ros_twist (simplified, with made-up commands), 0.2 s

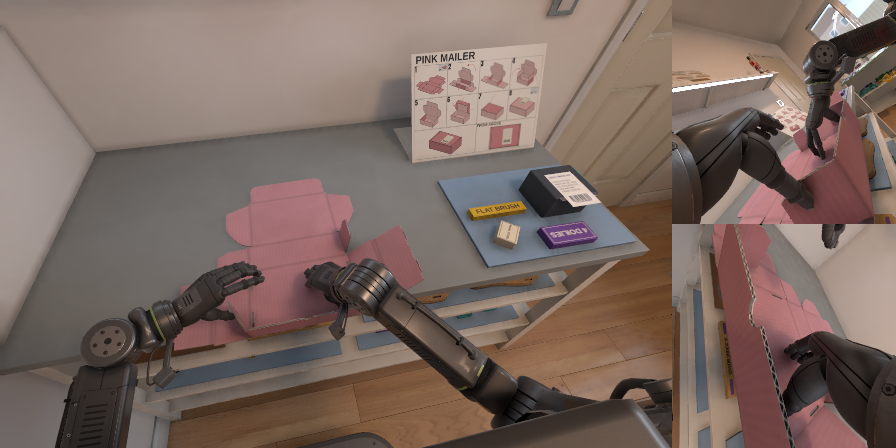R 428 -55 12, 11 -10 -99, 76 65 2, 81, tips 12 -11 103, 18 89 104, 3 89 105, -11 90 102, -23 88 86. L 413 100 95, 31 -62 -72, -31 65 -69, 81, tips 12 12 103, 18 -89 104, 3 -89 105, -11 -90 102, -24 -88 86. Base. Head -11 50. Camera 124 -15 623, 63 -13 -77, -20 -98 0

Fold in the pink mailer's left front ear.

right_twist: {linear: {x: 0.000, y: 0.000, z: 0.000}, angular: {x: 0.00, y: 0.00, z: 0.00}}
right_gripper: {position: 0.081}
right_thumb: {thumb_x: 0.006, thumb_y: 0.006, thumb_z: 0.001}
right_index: {index_x: 0.000, index_y: 0.000, index_z: 0.000}
right_middle: {middle_x: 0.002, middle_y: 0.000, middle_z: 0.005}
right_ring: {ring_x: 0.000, ring_y: 0.000, ring_z: 0.000}
right_little: {little_x: 0.000, little_y: 0.000, little_z: 0.000}
left_twist: {linear: {x: 0.025, y: -0.089, z: -0.038}, angular: {x: 0.13, y: 0.08, z: 0.01}}
left_gripper: {position: 0.081}
left_thumb: {thumb_x: -0.001, thumb_y: -0.005, thumb_z: -0.002}
left_index: {index_x: 0.000, index_y: 0.000, index_z: 0.000}
left_middle: {middle_x: 0.000, middle_y: 0.000, middle_z: 0.000}
left_ring: {ring_x: 0.000, ring_y: 0.000, ring_z: 0.000}
left_little: {little_x: 0.000, little_y: 0.000, little_z: 0.000}
cmd_vel: {linear: {x: 0.000, y: 0.000}, angular: {z: 0.00}}
head: {pan: 0.00, tilt: 0.00}
